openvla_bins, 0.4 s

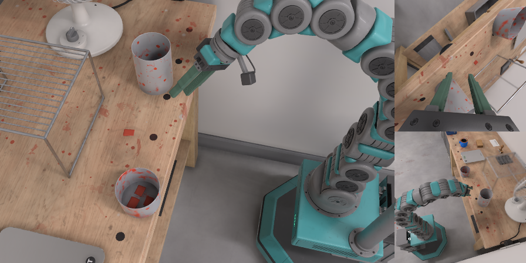R -35 -92 899, -61 53 59, -61 16 -78, 39. Camera 1671, 0 -53 -85

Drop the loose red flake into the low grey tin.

83 150 118 191 104 65 124
